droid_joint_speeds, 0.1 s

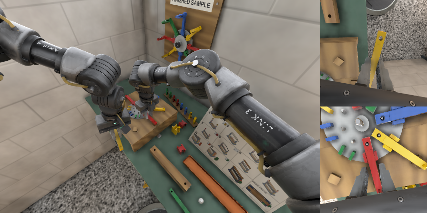R joints 96 -19 -125 51 -62 26 -56, 579 64 114, 1 1 -100, 67 -74 0, 24. L joints 113 19 -117 126 -67 12 41, 405 177 196, -7 11 -99, -47 87 13, 13. Torso joints 820. Base. Head 0 47. Camera 130 0 666, 68 0 -73, 0 -100 0

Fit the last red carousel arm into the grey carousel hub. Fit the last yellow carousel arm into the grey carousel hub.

[0.36, 0.17, 0.39, 0.40, -0.40, -0.07, 0.55, 0.78, 0.00, 0.00, 0.00, 0.00, 0.00, 0.00, 0.01, 1.00, 0.000, 0.000, 0.000, 0.00, 0.00, 0.00]
